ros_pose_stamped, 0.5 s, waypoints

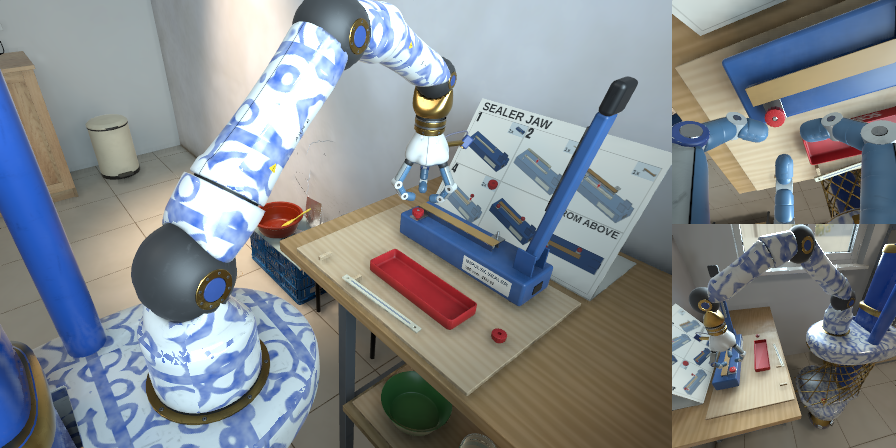R 603 139 885, -1 0 -100, -75 -67 1, 34, tips 0 -25 132, 22 12 132, -21 13 132. Base. Camera -44 -425 1355, 50 68 -54, 80 -60 -1
pose: {position: {x: 0.6035, y: 0.1391, z: 0.8847}, orientation: {x: 0.913, y: -0.408, z: -0.003, w: 0.003}}
gripper: {position: 0.0338}
thumb: {thumb_x: 0.0000, thumb_y: -0.0248, thumb_z: 0.1321}
index: {index_x: 0.0219, index_y: 0.0124, index_z: 0.1322}
middle: {middle_x: -0.0213, middle_y: 0.0126, middle_z: 0.1324}
base: {forward: 0.0000, left: 0.0000, turn_left: 0.000}

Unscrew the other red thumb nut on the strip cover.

pose: {position: {x: 0.6076, y: 0.1489, z: 0.8858}, orientation: {x: 0.906, y: -0.423, z: -0.003, w: 0.001}}
index: {index_x: 0.0217, index_y: 0.0123, index_z: 0.1321}
middle: {middle_x: -0.0214, middle_y: 0.0118, middle_z: 0.1325}
